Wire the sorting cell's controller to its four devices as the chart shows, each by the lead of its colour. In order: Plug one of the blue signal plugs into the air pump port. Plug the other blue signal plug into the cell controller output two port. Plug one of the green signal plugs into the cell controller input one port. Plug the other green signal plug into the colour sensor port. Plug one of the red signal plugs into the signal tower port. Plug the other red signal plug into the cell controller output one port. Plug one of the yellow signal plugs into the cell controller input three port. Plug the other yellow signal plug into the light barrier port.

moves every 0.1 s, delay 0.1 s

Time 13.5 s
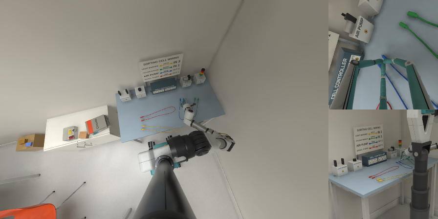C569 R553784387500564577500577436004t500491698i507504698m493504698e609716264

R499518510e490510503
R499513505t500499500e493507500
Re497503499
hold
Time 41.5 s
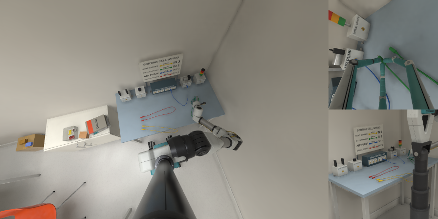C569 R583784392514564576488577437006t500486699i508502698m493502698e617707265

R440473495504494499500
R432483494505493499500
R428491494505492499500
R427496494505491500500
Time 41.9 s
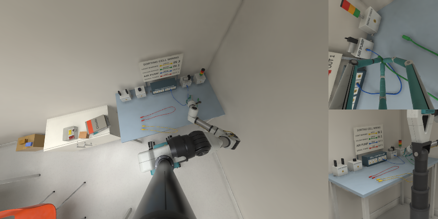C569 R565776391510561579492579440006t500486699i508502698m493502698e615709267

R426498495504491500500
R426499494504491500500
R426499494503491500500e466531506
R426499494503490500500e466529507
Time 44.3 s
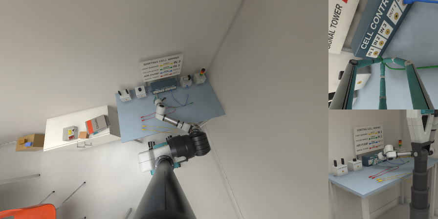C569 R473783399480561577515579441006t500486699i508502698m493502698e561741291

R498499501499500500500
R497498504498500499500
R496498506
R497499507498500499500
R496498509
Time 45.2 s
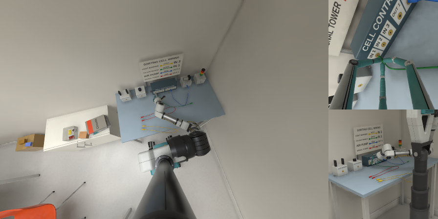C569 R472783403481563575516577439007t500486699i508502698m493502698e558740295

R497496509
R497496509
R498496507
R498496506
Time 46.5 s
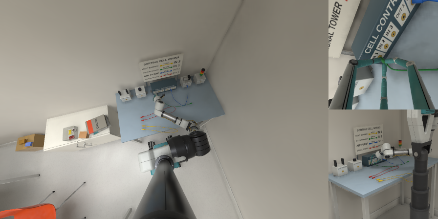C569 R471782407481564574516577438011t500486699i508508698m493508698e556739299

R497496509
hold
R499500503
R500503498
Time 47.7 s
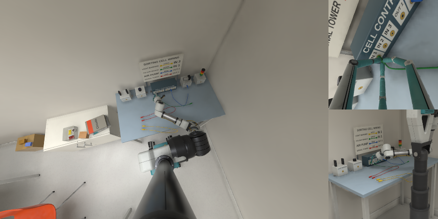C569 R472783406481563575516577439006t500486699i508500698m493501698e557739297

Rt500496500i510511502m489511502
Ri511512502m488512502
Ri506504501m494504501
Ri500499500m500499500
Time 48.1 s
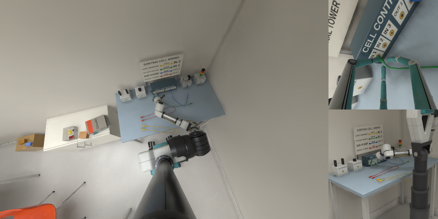C569 R472783405481563575516577439027t500482699i518512700m482512700e557739296

hold
Ri498498500m502498500
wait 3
R501493496
R504486492500501500500
R513480485500503500500
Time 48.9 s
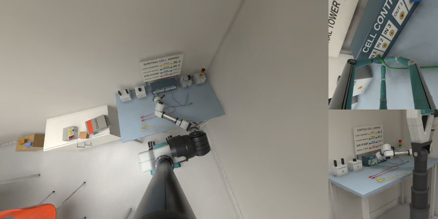C569 R472783405481563575516577439023t500482699i516509700m484509700e558739296

R523477480501506500500
R534479476502512500500
R542483475503518500500
R546488476504523500500e504510467
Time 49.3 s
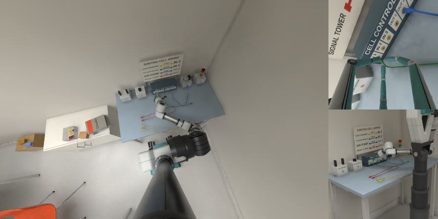C569 R479777399486563577511578438023t500482699i516509700m484509700e563740291

R547493479504525500500e499510467
R546496481504526500500
R545498482504526499500
R543499483503526499500
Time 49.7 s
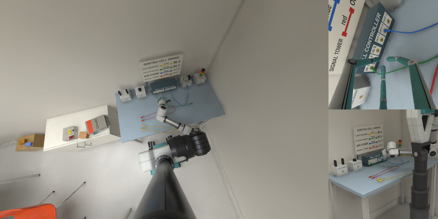C569 R493775394503560580497580440023t500482699i516509700m484509700e562743284

R542499484503526498500
R541499485502526499500
R541499485501526499500
R541499485500526499500
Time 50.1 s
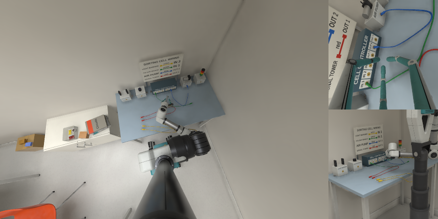C569 R508774389525558578482582445023t500482699i516509700m484509700e559745278

R541499486500526500500
R541498487499526500500
R541498487499526500500
R542498487498526501500
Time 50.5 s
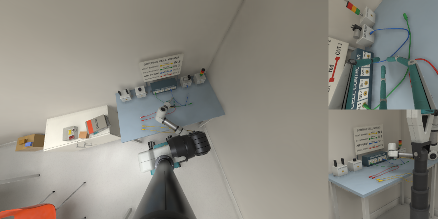C569 R522774384544558568468581452023t500482699i516509700m484509700e555746275

R543498486498526502500
R545499487497525502500
R546499487497525503500e484502497
R545500488497523502500e481503494
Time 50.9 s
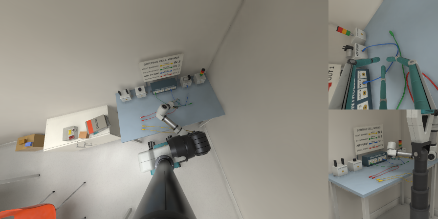C569 R536775379560560553454580460023t500482699i516509700m484509700e551747274

R542502490498521503500e476503491
R538504492498518502500e477503492
R532506494499514502500e483502496
R525507497499511501500e490501500
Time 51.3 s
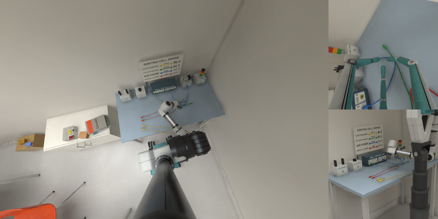C569 R552776375568564535443577471023t500482699i516509700m484509700e543748272

R517507499
R510505500500505500500
hold
hold
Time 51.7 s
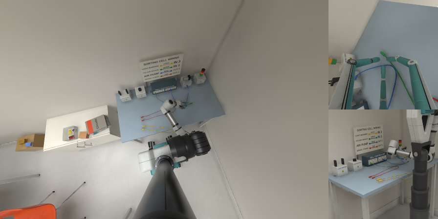C569 R557778374570565529440576475023t500482699i516509700m484509700e541748273

hold
hold
R506499502499499502500t500502500i496498499m504498499
R513501505499499503500t500509497i487493495m513492495
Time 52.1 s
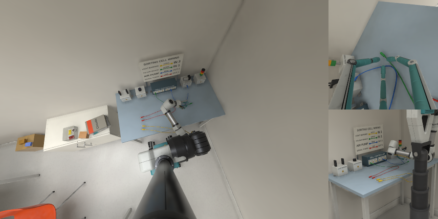C569 R558778374571565528440576476023t500482699i516509700m484509700e541748273

R525503510498499507500t500503499i496497498m505497498
R534507513497499509500t500499501i503501501m497502501
R534514514496499510500m493504503
R529521512496499509500
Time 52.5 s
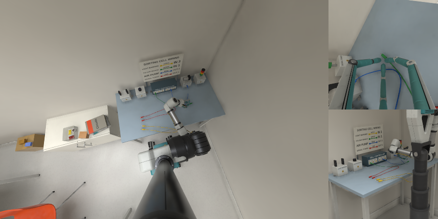C569 R565780377566570527435571473015t500485699i512506698m489507698e545747274

R518526507
R510525503499499504500
R504521500
R501515499
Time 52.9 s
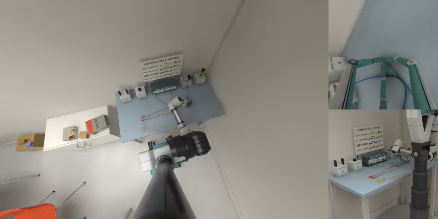C569 R570788380561575525431566470018t500484700i514507699m487508699e548747275

R499509499
hold
Ri500502501m499502501
Ri500503501m499503501
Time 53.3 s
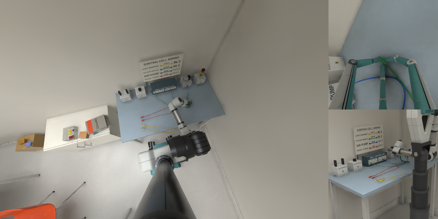C569 R571791380560576526430566471016t500484700i514505699m487505699e549747275

Ri500504501m498504501
Ri500505502m498505502
Ri487495498m516493495
Ri480493494m520492493
Ri484495494m516494494
Ri488501496m512498496
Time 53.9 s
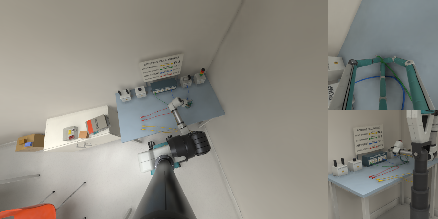C569 R571792380560576526430565470008t500484700i509501698m493501697e549747274

Ri488502497m512499496
Ri489503497
hold
hold
Ri490503498
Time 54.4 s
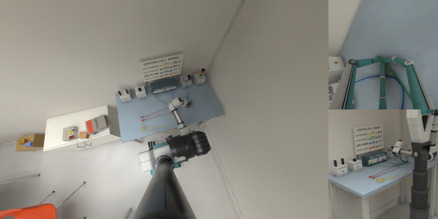C569 R571791380560576526430565470008t500484700i508502698m493501697e549747274

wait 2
R499492499
R498484498
R493471498500498499500
R485462498501496499500i489497496m510499497
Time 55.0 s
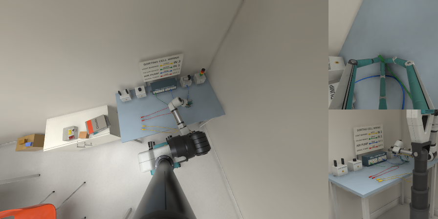C569 R570788380560576526431565470008t500484700i508506699m495501697e549747274

R469459497501492498500i490494496m509500497
R453463495501488497500m509501497
R439474494502484497500m509502498
R432484494502482496500i490495496m509503498
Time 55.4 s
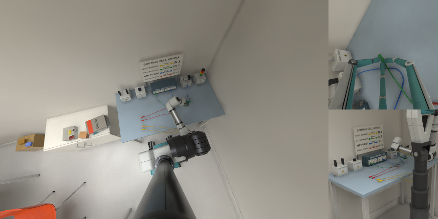C569 R558777380558574533436567464007t500484700i508504699m495501697e546747274

R429492493502480496500e487502487
R427497493503479497500e487502487
R427499493503478497500
R427499493503477498500
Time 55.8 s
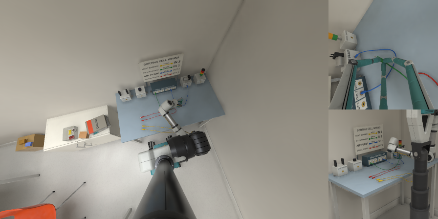C569 R536775379553571547447571453007t500484700i507502698m496504698e542748270

R428499493502476498500
R428499493502475499500
R428499494502475499500
R428500494502475500500
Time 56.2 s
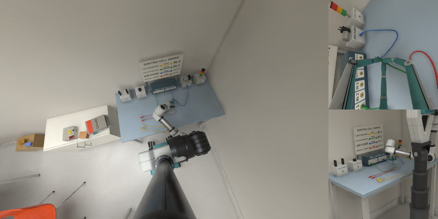C569 R517775379542569559460573444007t500484700i507502698m496504698e541748269

R428499494501475500500
R428499494500475500500
R429499494500475500500
R429499495499475501500
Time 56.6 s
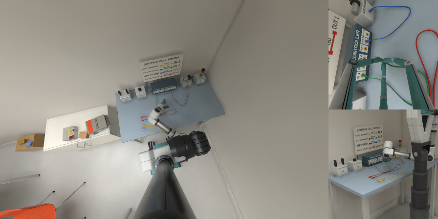C569 R494775379526568568477573436007t500484700i507502698m496504698e539748269

R429499495499476501500e488499509
R429498496498476501500e484498512
R429499496498477501500
R429499497497477501500
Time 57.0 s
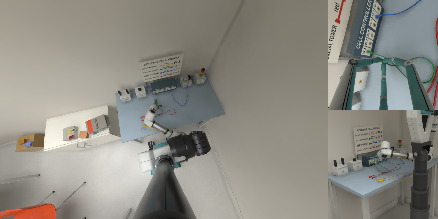C569 R468776378506569572495572431007t500484700i507502698m496504698e533748274

R429501500497479500500
R431503504497480500500
R438507512497482500500
R448511518498484500500
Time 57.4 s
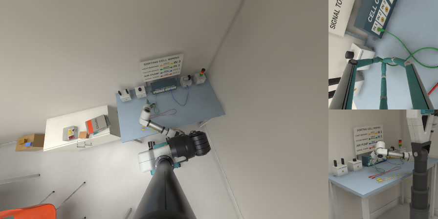C569 R449777379493571570509570429007t500484700i507502698m496504698e528746279

R461513523498488500500
R473514524499492500500
R483512521
R490510516
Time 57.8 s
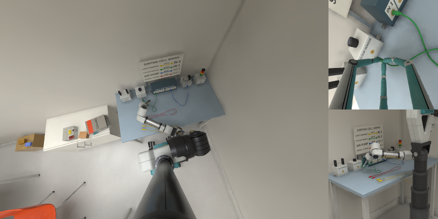C569 R436781386484573567518569430007t500484700i507502698m496504698e521743288

R495506509500499501500
hold
hold
hold
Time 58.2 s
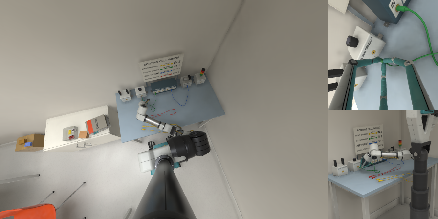C569 R435783389483573567518569430007t500484700i507502698m496504698e521742290

hold
R501499494
R502500489e502503491
R504505483e505505486
R504510481
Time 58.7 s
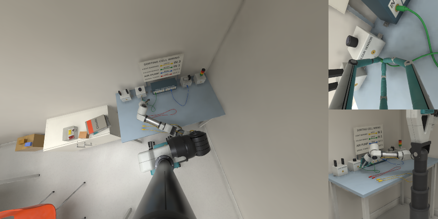C569 R435783388483573567518569430007t500484700i507502698m496504698e521742289

R503515484
R502517489
R501515493
R500512496
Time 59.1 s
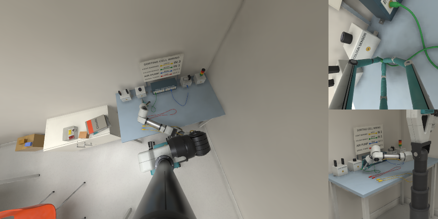C569 R436788383483573567518569430007t500484700i507502698m496504698e523744285

R500507498
hold
hold
hold
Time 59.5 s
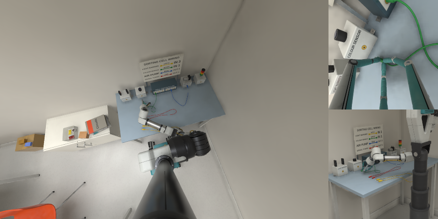C569 R436790383483573567518569430007t500484700i507501698m496505698e524744285

Ri507507501m490503502
Rt500498500i510510502m485506503
Ri512511502m484506503
Ri506504501m494503501
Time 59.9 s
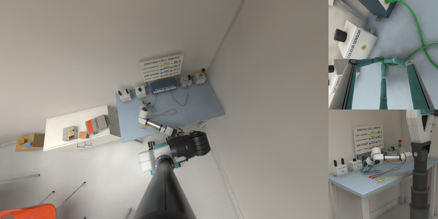C569 R436790383483573567518569430016t500484700i512507699m488507699e524744285

Rm498502500
hold
Rm500502500
hold
Ri501502501m501502500
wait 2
R500493497m501502501
R501486494
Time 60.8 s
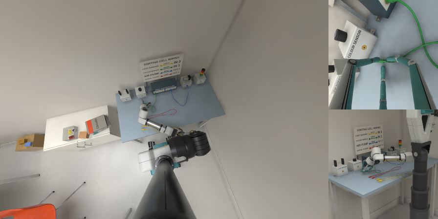C569 R436790383483573567518569430024t500482700i516509699m483509699e524744285

R503477491502497501500i500502500m501501500
R506471489504494501500i499499500m501499500
R509471488507489502500
R512474488509484503500i499498500m500499500
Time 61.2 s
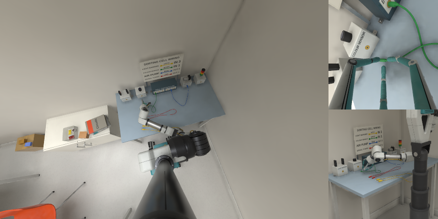C569 R437785381481572567519570431025t500482700i517511700m484510700e526745284

R515478487509480504500
R518481487509478504500
R521486488507476504500e568495506
R523491489504476503500
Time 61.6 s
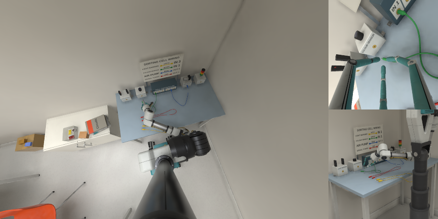C569 R441777377464564568530577444023t500482700i516509700m484509700e547745284

R524496491502477502500
R522500493500479500500
R516505496499482499500
R508507500498485498500
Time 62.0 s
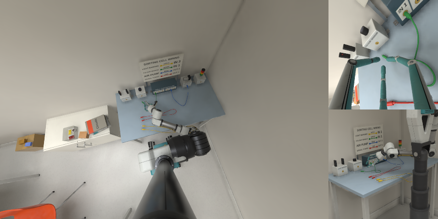C569 R446776374448562559541579454023t500482700i516509700m484509700e564741289

R502508502498489498500
R499506503
R498504502499496499500
hold
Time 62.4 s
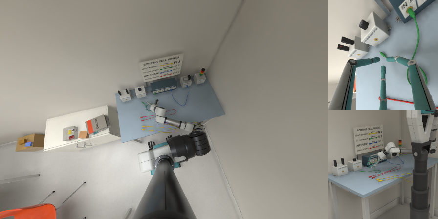C569 R447778374443564552547577458023t500482700i516509700m484509700e568737294

hold
hold
hold
hold
